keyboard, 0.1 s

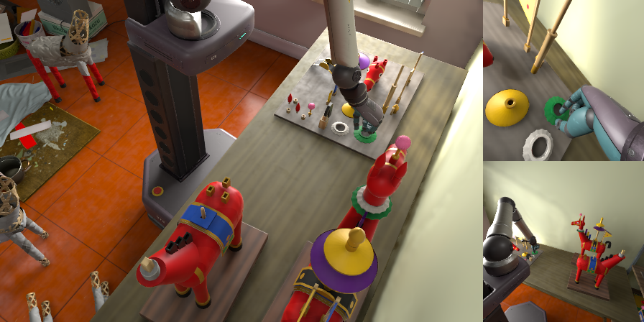R 381 950 806, -9 100 3, 97 10 -22, 4, tips 15 33 125, 16 60 126, 6 43 74, -10 41 66, -22 39 59. Base. Camera 1672, 0 81 58, 100 0 0

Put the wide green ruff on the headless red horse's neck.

> f3
